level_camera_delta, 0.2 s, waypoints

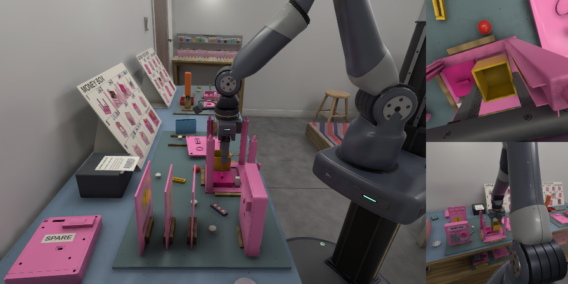R 46 371 682, 0 100 0, -3 0 100, 49. Base. Camera 443, 2 44 90, 100 -4 0

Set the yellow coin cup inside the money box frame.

R500501500500500500496 B500500500
